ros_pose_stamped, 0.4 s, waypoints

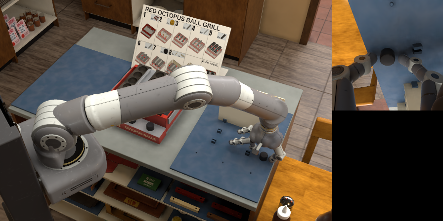R 738 -194 875, 13 5 -99, -31 95 0, 40, tips 0 -33 175, 30 124 157, 0 31 178, -30 124 157. Base. Camera -112 -831 2146, 38 58 -72, 84 -55 -1
pose: {position: {x: 0.7382, y: -0.1944, z: 0.8746}, orientation: {x: -0.158, y: 0.985, z: 0.012, w: 0.069}}
gripper: {position: 0.0401}
thumb: {thumb_x: 0.0000, thumb_y: -0.0326, thumb_z: 0.1754}
index: {index_x: 0.0303, index_y: 0.1244, index_z: 0.1573}
middle: {middle_x: 0.0000, middle_y: 0.0308, middle_z: 0.1779}
ring: {ring_x: -0.0303, ring_y: 0.1245, ring_z: 0.1569}
base: {forward: 0.0000, left: 0.0000, turn_left: 0.000}

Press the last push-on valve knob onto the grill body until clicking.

pose: {position: {x: 0.7380, y: -0.1942, z: 0.8747}, orientation: {x: -0.159, y: 0.985, z: 0.012, w: 0.069}}
gripper: {position: 0.0312}
thumb: {thumb_x: 0.0000, thumb_y: -0.0286, thumb_z: 0.1754}
index: {index_x: 0.0303, index_y: 0.1236, index_z: 0.1581}
middle: {middle_x: 0.0000, middle_y: 0.0258, middle_z: 0.1779}
ring: {ring_x: -0.0303, ring_y: 0.1245, ring_z: 0.1568}
